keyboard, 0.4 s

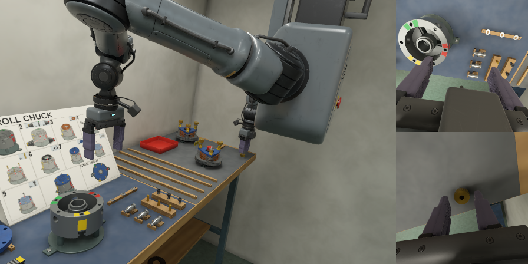R 321 484 1435, 0 100 0, 63 0 78, 40. L -226 302 738, 0 100 0, 48 0 88, 94. Base. Camera 1376, 4 28 96, 99 -14 0

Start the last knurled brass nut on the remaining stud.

R> f23 x20
